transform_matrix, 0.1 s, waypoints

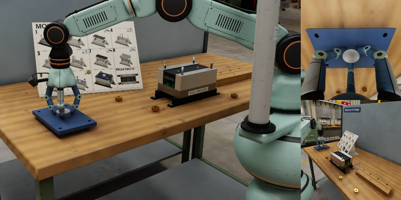R 433 528 942, -1 0 -100, 86 -51 -1, 37, tips 0 -26 146, 23 13 146, -24 13 146. Base. Camera -540 973 1380, 72 -60 -35, -63 -78 4
matrix: 0.507 0.862 -0.010 0.433 0.862 -0.507 0.003 0.528 -0.003 -0.010 -1.000 0.942; gripper: 0.037; thumb: 0.000 -0.026 0.146; index: 0.023 0.013 0.146; middle: -0.024 0.013 0.146
base: 0.000 0.000 0.000

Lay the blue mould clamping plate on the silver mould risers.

matrix: 0.507 0.862 -0.010 0.433 0.862 -0.507 0.003 0.528 -0.002 -0.010 -1.000 0.957; gripper: 0.022; thumb: 0.000 -0.007 0.137; index: 0.000 0.000 0.134; middle: 0.000 0.000 0.133
